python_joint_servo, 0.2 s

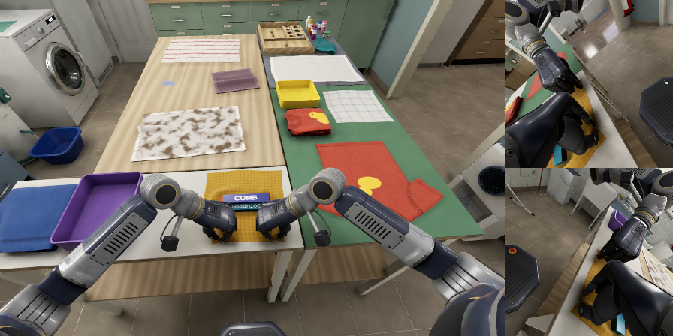R joints 55 46 -92 102 73 -71 -48, 374 -69 15, 0 -1 -100, 0 100 -1, 12, tips 15 21 125, 17 51 125, 7 44 74, -10 40 66, -22 39 59. L joints 53 40 -86 101 69 -76 -50, 378 63 15, 0 1 -100, 0 100 1, 7, tips 15 -26 124, 16 -53 126, 6 -44 74, -10 -40 66, -21 -39 59. Torso joints 623. Base. Camera 109 -4 620, 65 -3 -76, -5 -100 0
right.servo_j([0.964, 0.807, -1.613, 1.777, 1.272, -1.237, -0.839])
right.gripper.move(0.012)
right.move_thumb(0.015, 0.021, 0.125)
right.move_index(0.017, 0.051, 0.125)
right.move_middle(0.007, 0.044, 0.074)
right.move_ring(-0.010, 0.040, 0.066)
right.move_little(-0.022, 0.039, 0.059)
left.servo_j([0.928, 0.705, -1.505, 1.758, 1.200, -1.331, -0.871])
left.gripper.move(0.007)
left.move_thumb(0.015, -0.026, 0.124)
left.move_index(0.016, -0.053, 0.126)
left.move_middle(0.006, -0.044, 0.074)
left.move_ring(-0.010, -0.040, 0.066)
left.move_little(-0.021, -0.039, 0.059)
torso.move(0.623)
base.move(0.000, 0.000, 0.000)

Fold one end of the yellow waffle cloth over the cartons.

right.servo_j([0.962, 0.806, -1.617, 1.772, 1.268, -1.237, -0.840])
right.gripper.move(0.000)
right.move_thumb(0.016, 0.035, 0.123)
right.move_index(0.019, 0.041, 0.121)
right.move_ring(-0.010, 0.040, 0.065)
right.move_little(-0.021, 0.039, 0.058)
left.servo_j([0.929, 0.704, -1.510, 1.752, 1.196, -1.332, -0.874])
left.gripper.move(0.004)
left.move_thumb(0.015, -0.027, 0.124)
left.move_index(0.017, -0.049, 0.125)
